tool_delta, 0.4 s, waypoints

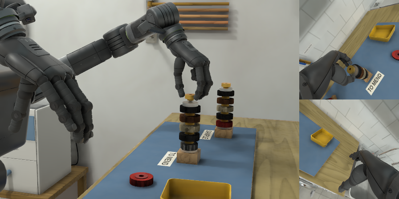R -147 150 577, 0 100 0, 96 0 -27, 96, tips 15 -12 123, 21 106 124, 4 106 125, -13 107 122, -28 104 102. L 108 168 1025, 0 100 1, -78 -1 63, 35, tips 15 -22 124, 24 -72 125, 7 -72 125, -10 -40 64, -21 -40 57. Camera 1233, 0 18 98, 100 -1 0

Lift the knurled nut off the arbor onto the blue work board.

R501500500 L498499501501501599500t500501500i500501500m500500500r500500502l500500501
